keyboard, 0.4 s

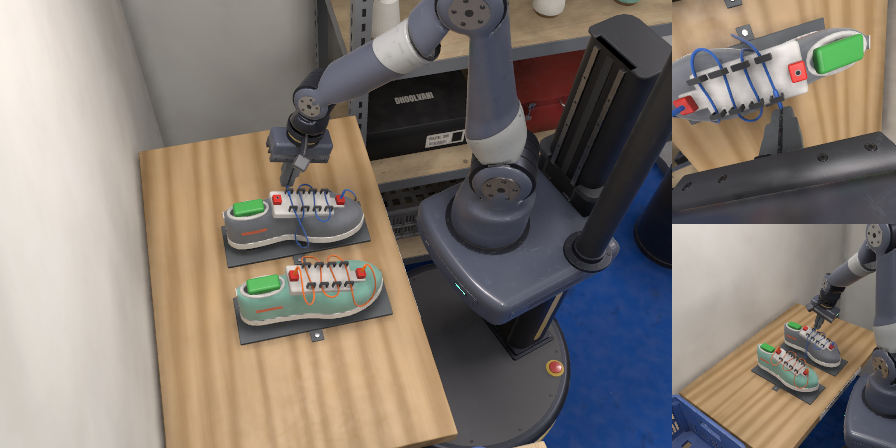R -95 1109 862, -28 96 -7, -93 -29 -21, 2. Base. Camera 1239, 0 83 56, 100 0 0

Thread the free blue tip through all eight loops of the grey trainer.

> d2 r9 w33 k3 e11 l1 x2
